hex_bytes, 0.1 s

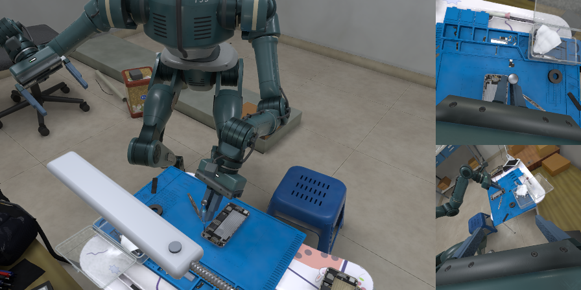R -378 440 753, 67 60 -43, -67 24 -70, 110. L -16 633 545, -33 87 -37, -74 0 67, 9. Camera 1196, 1 61 79, 100 -2 0

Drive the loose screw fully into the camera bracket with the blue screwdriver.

8008008008008008000008017F180176B801904FFF
